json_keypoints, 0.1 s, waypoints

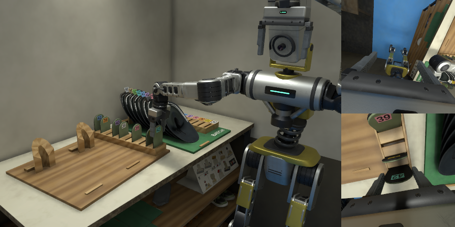R 287 -475 116, 1 -11 -99, -99 -11 0, 73. L 395 84 531, 0 0 -100, 0 -100 0, 110. Base. Camera 1246 375 628, -74 -60 -31, -63 78 1
{"right": {"points": [285.4, -462.5, 235.6, 333.1, -470.4, 116.3, 241.0, -480.3, 116.2]}, "left": {"points": [395.1, 84.1, 651.1, 395.1, 19.0, 531.2, 395.0, 149.0, 531.1]}, "base": [0.0, 0.0, 0.000]}

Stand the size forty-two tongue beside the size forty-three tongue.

{"right": {"points": [285.3, -461.5, 254.6, 328.0, -470.5, 135.4, 245.8, -479.3, 135.3]}, "left": {"points": [395.7, 84.2, 651.3, 395.8, 19.0, 531.4, 395.6, 149.0, 531.2]}, "base": [0.4, 0.0, 0.000]}
